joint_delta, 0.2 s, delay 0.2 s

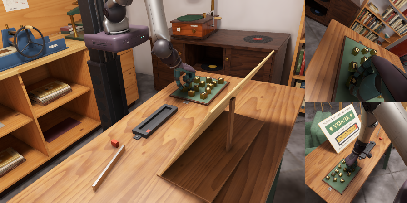R joints 12 54 -12 100 -113 -52 33, 489 -47 38, 0 0 -100, 31 95 0, 9, tips 15 30 124, 15 65 125, 6 44 70, -10 40 62, -21 40 56. Torso joints 775. Base. Camera 1025 -912 528, -57 67 -48, 79 61 -9

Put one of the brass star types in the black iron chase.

R496485495506493494510491t501514496i502486496m500500496r500500496l500501497
